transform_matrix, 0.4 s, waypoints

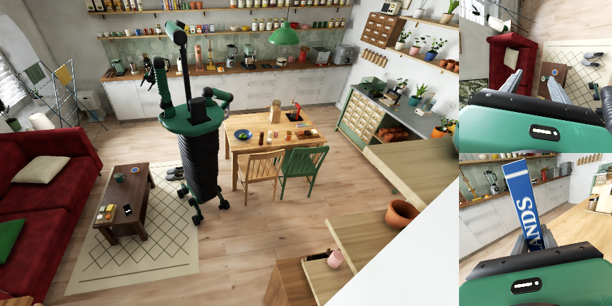R 374 -569 973, 47 -85 -23, -87 -49 4, 30. L 487 227 1427, 42 49 -76, -39 -66 -64, 64. Base. Camera -1567 583 2263, 64 -40 -66, -54 -84 -1
right matrix: 0.150 -0.868 0.474 0.374 -0.176 -0.495 -0.851 -0.569 0.973 0.044 -0.227 0.973; gripper: 0.030
left matrix: 0.819 -0.393 0.418 0.487 -0.568 -0.659 0.493 0.227 0.082 -0.641 -0.763 1.427; gripper: 0.064
base: 0.000 0.000 0.000

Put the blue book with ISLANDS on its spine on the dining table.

right matrix: 0.032 -0.915 0.402 0.297 -0.045 -0.404 -0.914 -0.647 0.998 0.011 -0.054 0.917; gripper: 0.000
left matrix: 0.819 -0.391 0.420 0.486 -0.568 -0.660 0.492 0.228 0.084 -0.641 -0.763 1.427
